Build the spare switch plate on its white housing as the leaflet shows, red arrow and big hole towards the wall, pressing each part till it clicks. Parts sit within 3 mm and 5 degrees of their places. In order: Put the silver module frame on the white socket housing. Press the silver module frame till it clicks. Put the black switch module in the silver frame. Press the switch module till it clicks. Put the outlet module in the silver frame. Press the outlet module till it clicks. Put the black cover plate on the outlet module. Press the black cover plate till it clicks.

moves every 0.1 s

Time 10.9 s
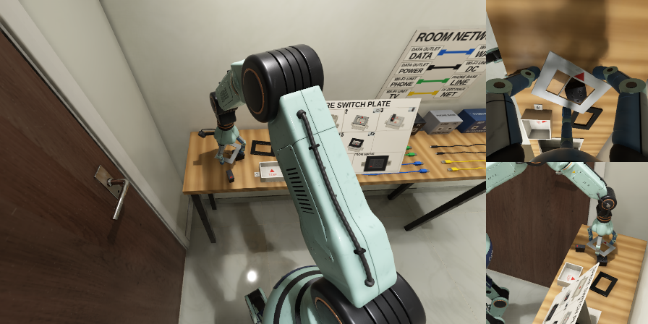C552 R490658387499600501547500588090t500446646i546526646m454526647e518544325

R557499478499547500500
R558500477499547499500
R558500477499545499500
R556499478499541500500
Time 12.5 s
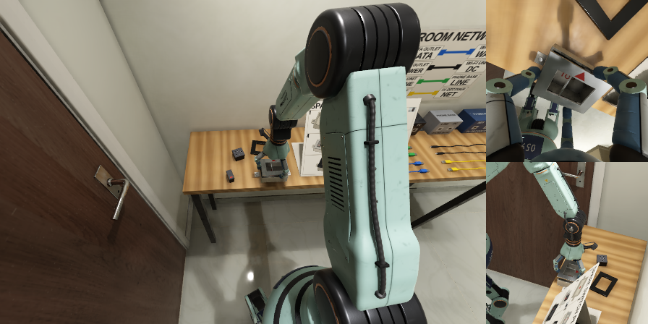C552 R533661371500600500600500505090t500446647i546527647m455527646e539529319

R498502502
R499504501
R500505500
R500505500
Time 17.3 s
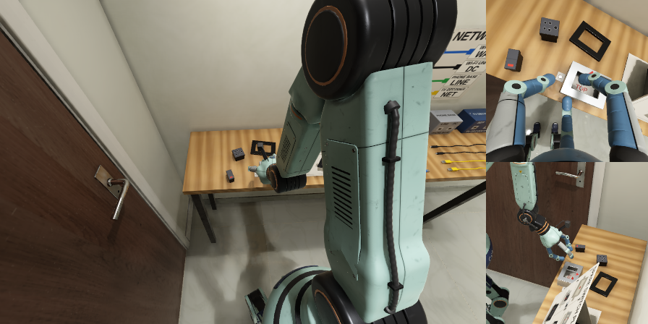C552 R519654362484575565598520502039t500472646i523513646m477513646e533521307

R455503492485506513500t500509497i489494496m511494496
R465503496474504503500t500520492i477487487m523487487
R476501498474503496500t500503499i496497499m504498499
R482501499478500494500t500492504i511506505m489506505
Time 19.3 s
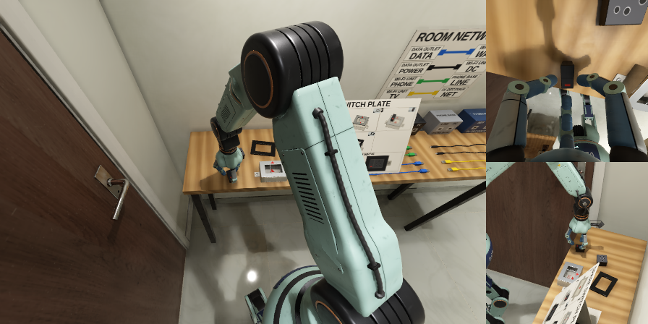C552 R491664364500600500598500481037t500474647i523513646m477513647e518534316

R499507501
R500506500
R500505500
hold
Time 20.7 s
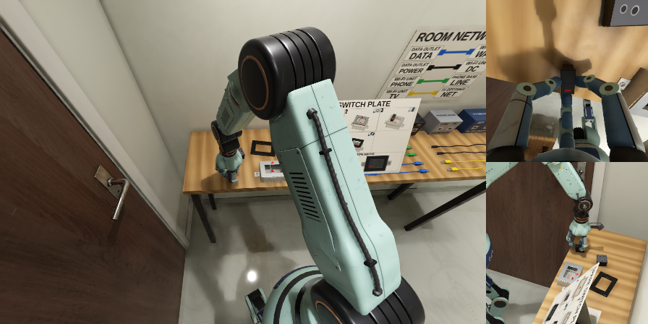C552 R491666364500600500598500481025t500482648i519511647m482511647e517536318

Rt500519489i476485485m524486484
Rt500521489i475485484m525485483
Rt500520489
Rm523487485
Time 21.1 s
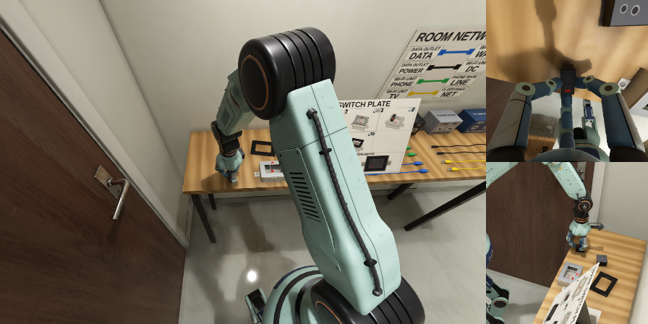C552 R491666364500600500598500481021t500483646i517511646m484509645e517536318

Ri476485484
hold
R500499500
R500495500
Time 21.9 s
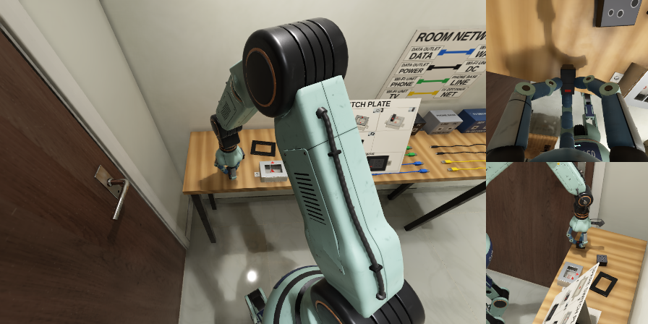C552 R491659365500600501598500479021t500483646i517511646m484509645e519532315

R513473502499505500500
R529480503499507500500
R544491505500510500500
R551496507500511500500
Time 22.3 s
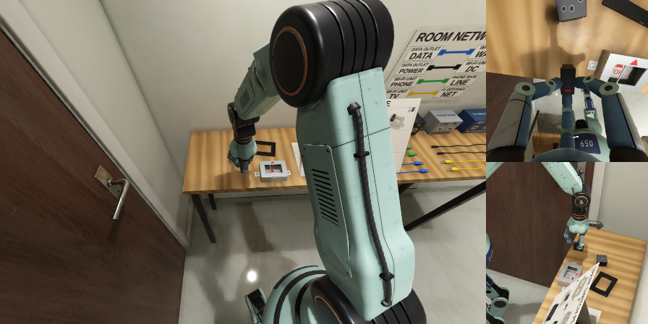C552 R506652366499600500594501466021t500483646i517510646m485509645e526526311

R551498507500510499500
R546500506500508499500
R539500506500506499500
R529503504500504499500
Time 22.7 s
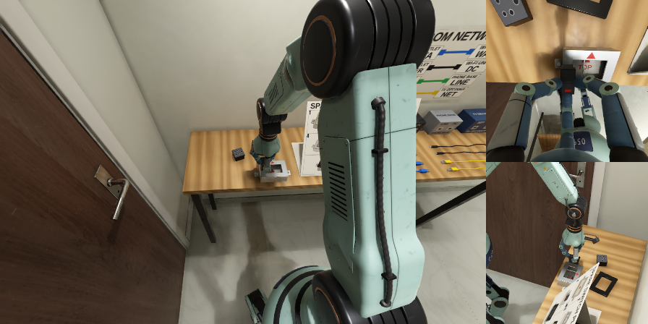C552 R525652369500600500590501456021t500483646i517510646m485509645e535524312

R519505502
R508504501
R502501500500500500500
R500500500
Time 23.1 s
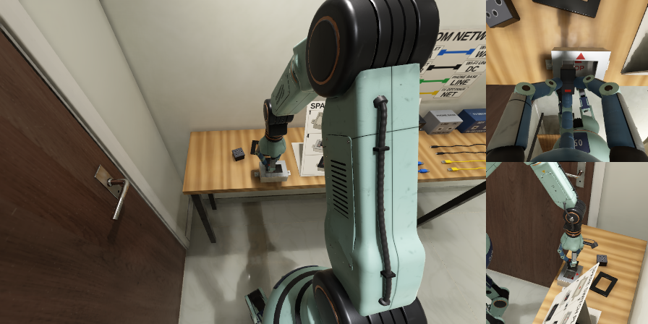C552 R528653369500600500589500455021t500483646i517510646m485509645e537525313

Ri477483484m523488486
hold
R499501500
R499502500
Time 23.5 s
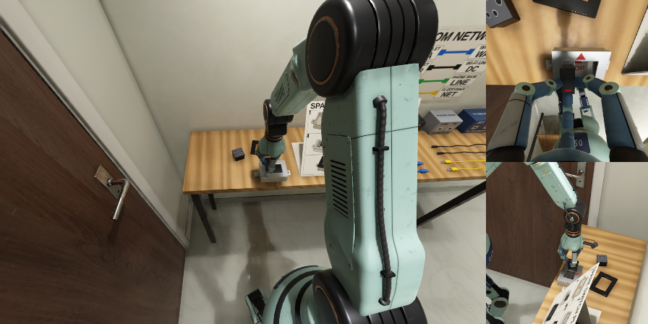C552 R528654369500600500589500455021t500483646i518510646m485510645e537525314

R500503500500501500500t500517491i479485486m519489489
R500503500t500514493i483488490m514491493
R500504499
R500505499
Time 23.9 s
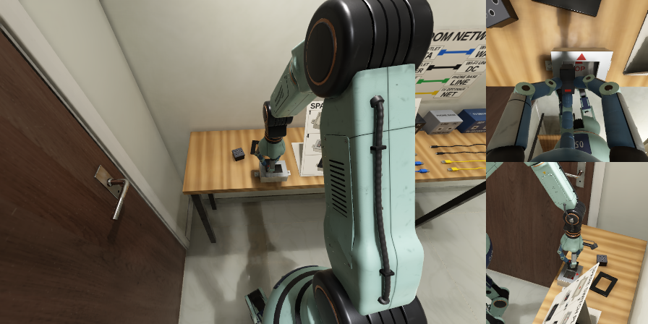C552 R528655369500600500589500454022t500483646i518510646m485510646e537526314

R500505500m515491492
R500504500
R500504500
R500505500
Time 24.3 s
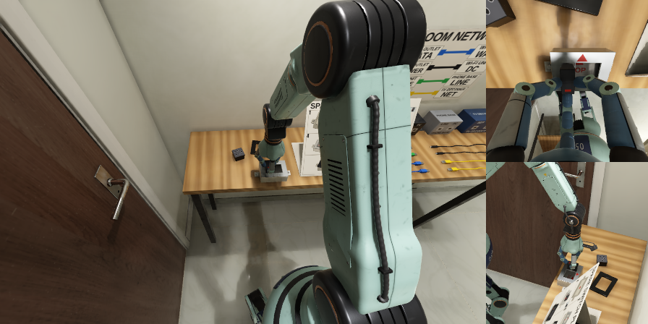C552 R528657369500600500589500454022t500483646i518510646m484510646e537527316

R500505500
R500505500i482486489m516490491
R499506500t501517492i479485487m519489489
R499505500t501514494i483487490m515491492
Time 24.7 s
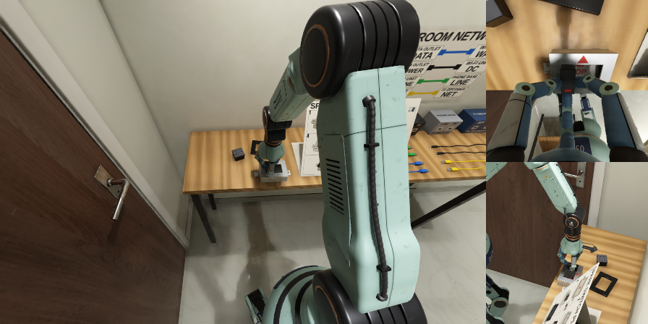C552 R528659369500600500589500454021t500483646i517510646m484509646e536528317

R500504500t501514493
R500504500t501516492i481486488m517490490
R500503500t501514493i483487490m515491492
Rt501514493
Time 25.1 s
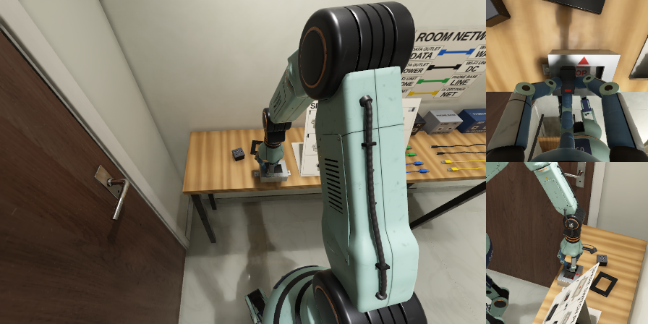C552 R528661369500600500589500454022t500482646i517510646m484509646e536529318

Rt501514493
hold
Rt500511495i487490493m511494494
Rt500504498i495496498m504498498
R499501500t500499500i501500500m499500500
Rt500497500i503501500m497501500
Rt500495500i504502500m496502500
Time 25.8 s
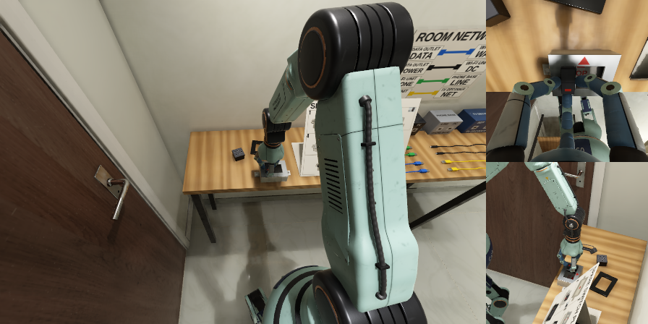C552 R528661369500600500589500454027t500480646i520512646m482510646e536529318

R500500500t500491500i506504500m493504500
Rt500493500i506504500
R500497500t500496500i502501500
R500493500
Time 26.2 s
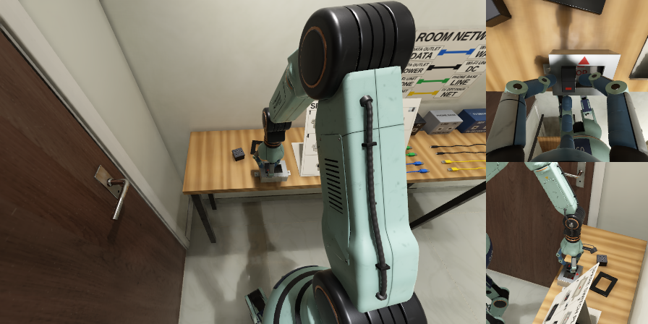C552 R528660369500600500589500454041t500472646i525515646m476514646e536529318

R499492500
R496492499
R491495498
R488498497
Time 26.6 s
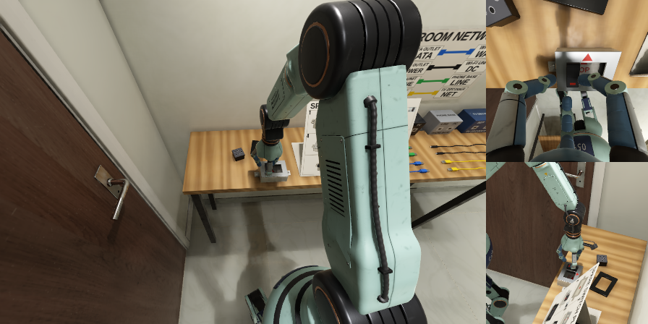C552 R525657368500600500589500454040t500472646i524514646m476514646e536527316

R489501498
R491503498
R495506499
R498509500
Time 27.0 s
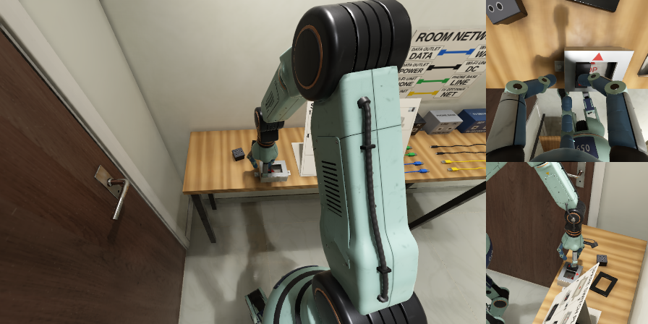C552 R522659368500600500589500454040t500472646i524514646m476514646e534528316

R500509500
R500509499
R500509499499500500500i501500502m500500501
Ri501500503
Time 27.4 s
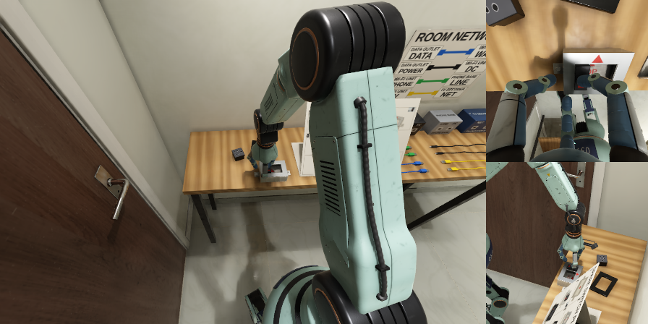C552 R522660369501600501589500454039t500472646i523514644m476514647e533529317

Ri502500504
hold
R498506498499500501500t500493500i509505505m494503500
R498500498502499502500t500487500i517509504m489506500
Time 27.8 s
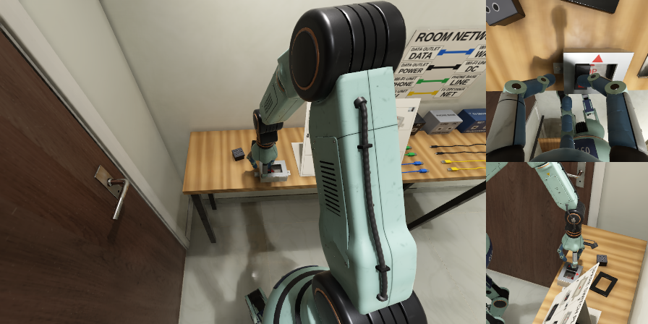C552 R522660368501600502589500455045t500468647i524514645m473516647e533528317

R497493500507498503500i520510504
R492489506514495504500i519510502
R484487514519491504500i505503499
R472490525513487503500i496499498
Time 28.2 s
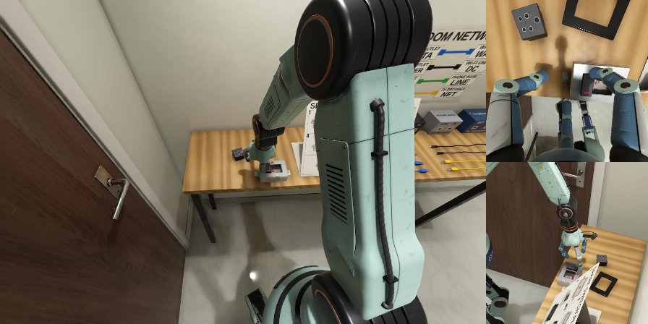C552 R516655373495597523593513466070t500459647i541523648m465520647e533524311

R462496533504484500500i494497498
R464501534492486496500
R472503528483491494500
R481506518484495495500i499499500
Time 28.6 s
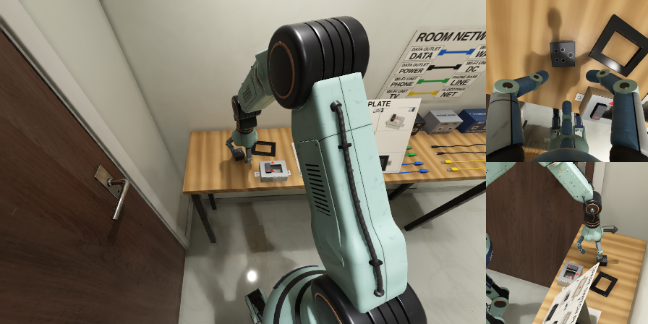C552 R503656386498600507598504482066t500459647i536521646m465520647e527533319

R488508511489497496500
R495505505495498498500
R499502501
hold
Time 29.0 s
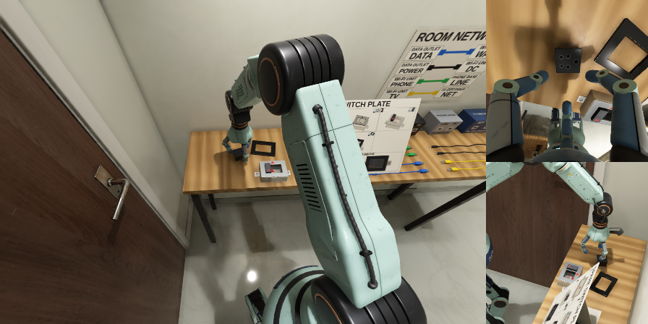C552 R501658388500600500599500484066t500459647i536520647m465520647e524540325

hold
R499501504
R497503508
R496504512
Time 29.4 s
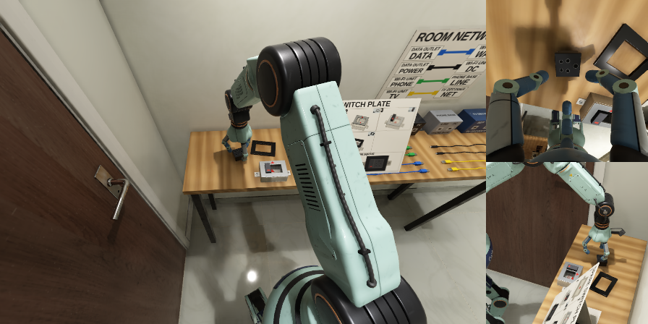C552 R500658390500600500599500484066t500459647i536520647m465520647e523541326

R495506515
R495509515
R495511513
R497511508
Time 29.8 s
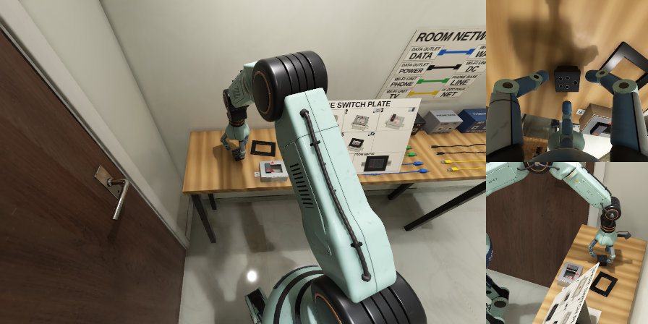C552 R498662396500600500599500484066t500459647i536520647m465520647e522548330

R499510504
R500508501
R500506500
R500505500
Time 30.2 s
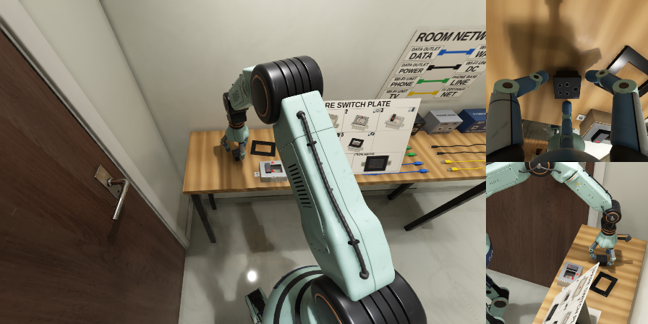C552 R497665397500600500599500484066t500459647i536520647m465520647e521551331

R500504500
hold
R500501500
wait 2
Rt500505500i496498500m505497500
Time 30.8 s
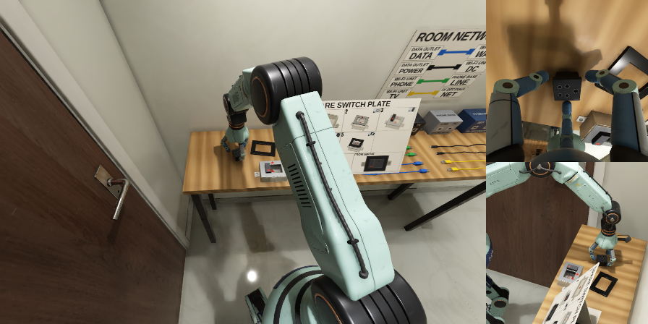C552 R497666397500600500599500484066t500459647i536520647m465520647e521551332

hold
Rt500505500i496498500m505497500
Rt500505500i496498500m505497500
Rt500505500i496498500m505497500
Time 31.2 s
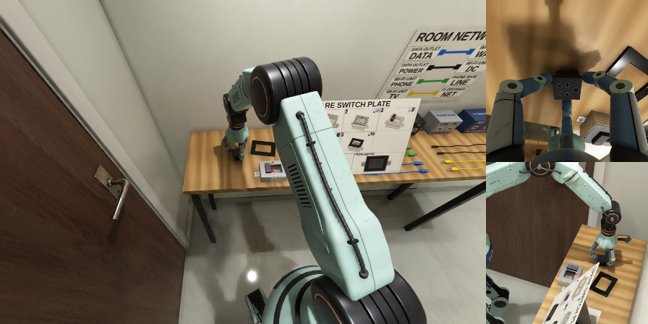C552 R497666397500600500599500484053t500466647i531518647m471517647e521551332

Rt500505500i496498500m505497500
Rt500504499i495497499m506497498
Rt500512496i484491494m517491493
Rt500520492i475485488m526485487
Rt500522491i473483487m525485487
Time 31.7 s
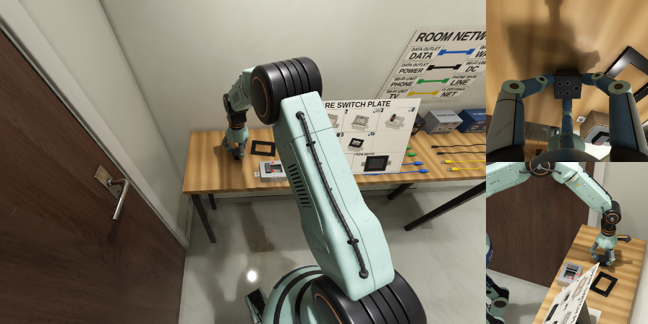C552 R497666397500600500599500484046t500468646i528517646m476514646e521551332

Rm522486488
Ri475483488m522487489
hold
Ri476482488
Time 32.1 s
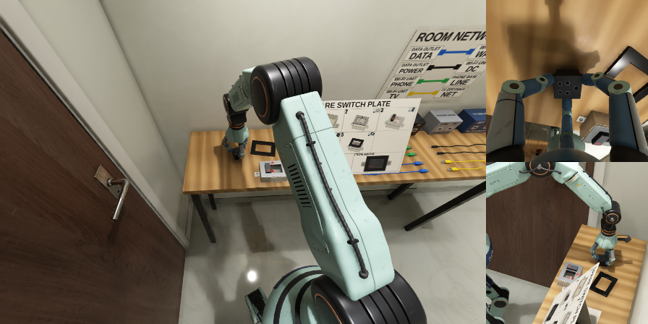C552 R497666397500600500599500484045t500469646i528517646m476514645e521551332

hold
R500499500
R500495500
R500489500500499500500
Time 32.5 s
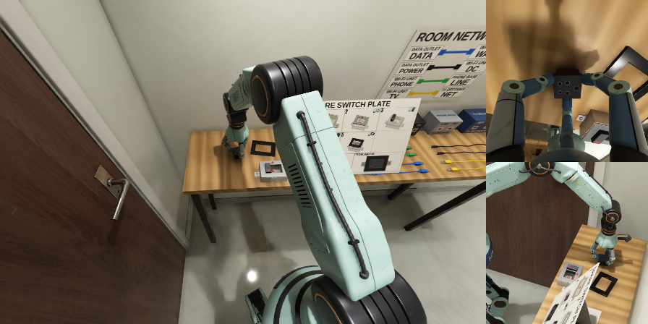C552 R497665397500600500599500484045t500469646i528517646m476514645e521551331

R500484499499496500500
R502479498499491500500i476481487m521487489
R510472495500483500500
R520470488500474500500
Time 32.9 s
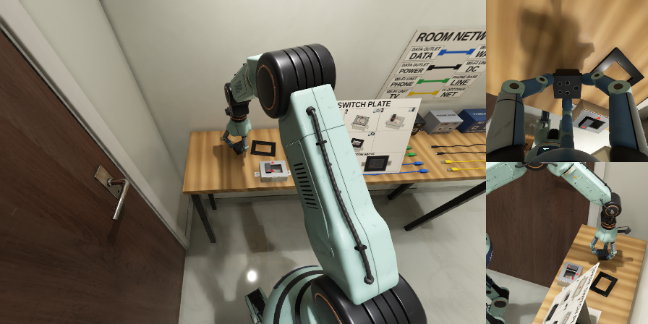C552 R501654395500600500600500505045t500469646i528517646m476514645e524545328

R534479479500464500500
R545492472500457500500
R550498470499455500500i477480487
R550499470499456499500
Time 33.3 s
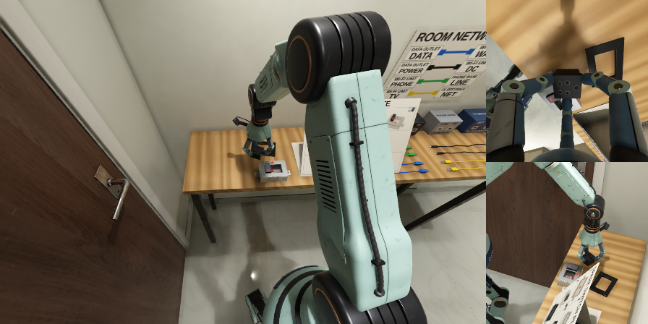C552 R520651383499600500577500564045t500469646i528516646m477514645e533532320

R546499471500462499500
R540500475500470500500
R530503481499481500500
R520505488499490499500
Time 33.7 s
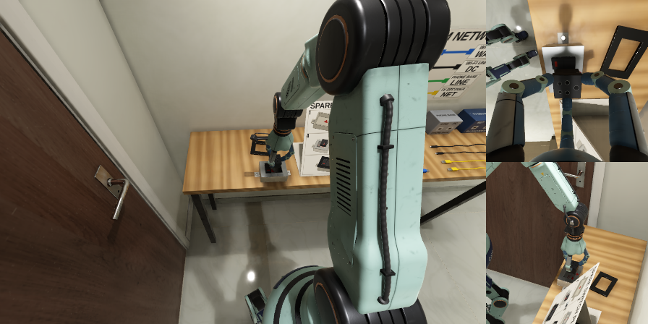C552 R536651373499600500547500588045t500468646i528516646m477514645e540525314

R509503494m520488490
R502501499
hold
hold
R500500500t500522491i476480487m519487491
